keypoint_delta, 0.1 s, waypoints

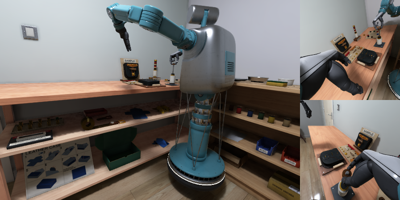R 223 -32 1356, -11 87 -48, -94 7 33, 16, tips 15 24 124, 16 64 126, 6 45 64. L -145 -105 976, 34 94 5, 13 0 -99, 81, tips 15 1 124, 21 -95 126, 5 -95 125. Base. Camera 996, 1 24 97, 100 -5 0

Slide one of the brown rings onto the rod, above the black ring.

R501525500486502505515499495t500507499i501493499m500500500 L500500500499500505500500496t500500500i500499500 B500500500
